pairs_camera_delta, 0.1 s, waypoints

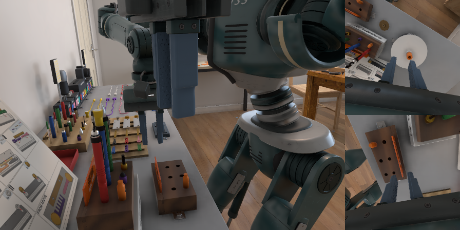R -46 53 591, 4 95 31, -99 9 -15, 23. L 2 -15 253, 3 95 31, 41 27 -87, 27. Base. Camera 354, -5 -95 -30

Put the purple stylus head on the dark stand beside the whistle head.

R: position x=-39 y=-9 z=+35 rotation rx=+0.4 ry=+0.0 rz=+0.0 | L: position x=+0 y=+0 z=+0 rotation rx=+0.3 ry=-0.1 rz=+0.1 | base forward=+0 left=+1 turn_left=-0.1
